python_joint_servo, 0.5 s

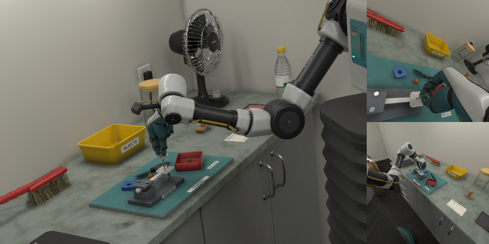R joints 36 -5 77 -40 -99 64, 551 -293 122, 0 0 -100, 30 -95 0, 3, tips 15 37 124, 24 52 125, 6 59 125, -10 43 56, -22 42 51. Torso joints 456. Base. Camera 709 1344 742, -13 -94 -31, -97 18 -14
arm.servo_j([0.621, -0.084, 1.342, -0.697, -1.723, 1.116])
arm.gripper.move(0.003)
arm.move_thumb(0.015, 0.037, 0.124)
arm.move_index(0.024, 0.052, 0.125)
arm.move_middle(0.006, 0.059, 0.125)
arm.move_ring(-0.010, 0.043, 0.056)
arm.move_little(-0.022, 0.042, 0.051)
torso.move(0.456)
base.move(0.000, 0.000, 0.000)

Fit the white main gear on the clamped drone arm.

arm.servo_j([0.605, -0.086, 1.331, -0.700, -1.692, 1.138])
arm.gripper.move(0.000)
arm.move_thumb(0.015, 0.045, 0.122)
arm.move_index(0.023, 0.049, 0.124)
arm.move_middle(0.006, 0.053, 0.122)
arm.move_ring(-0.011, 0.043, 0.056)
arm.move_little(-0.021, 0.041, 0.051)
